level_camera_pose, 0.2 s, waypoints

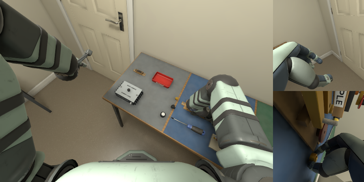R 494 737 197, 35 69 -63, 88 -1 48, 6, tips 12 28 104, 13 57 105, 5 37 56, -8 35 50. L -263 417 417, 19 83 53, 81 18 -56, 18, tips 13 -18 105, 13 -61 106, 6 -37 62, -9 -34 55. Base. Head 0 58. Camera 747, 0 85 53, 100 0 0
R623684299535569437588499548006t500500500i500500500m500500500r500500500 L434604354519583553581518444018t500500500i500500500m500500500r500500500 B500500500 E500500

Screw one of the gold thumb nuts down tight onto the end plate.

R624683299535569437588499548003t501502499i500497500m500500501 Li500499500 E499499
